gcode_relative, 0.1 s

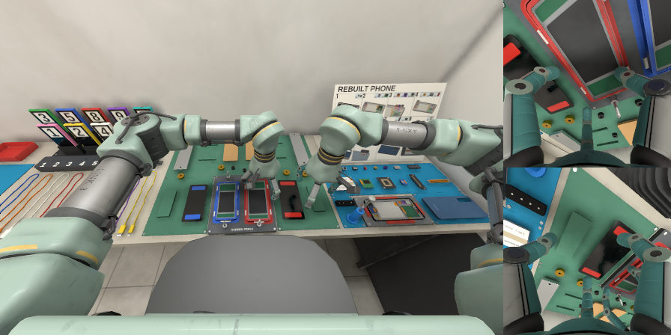R 405 -196 69, 0 0 -100, -3 100 0, 99, tips 0 -58 147, 50 29 146, -50 29 147. L 450 -45 33, 1 -5 -100, -4 100 -5, 91, tips 0 54 147, 46 -27 147, -46 -27 147. Base. Head 0 48. Camera 105 -2 517, 67 0 -75, 0 -100 0

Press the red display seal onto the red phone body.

T1 G91 G1 X0.0 Y0.0 Z0.0 A0.0 B0.0 C0.0 S99.4
T2 G91 G1 X-1.9 Y1.6 Z5.0 A0.3 B0.0 C0.0 S91.4
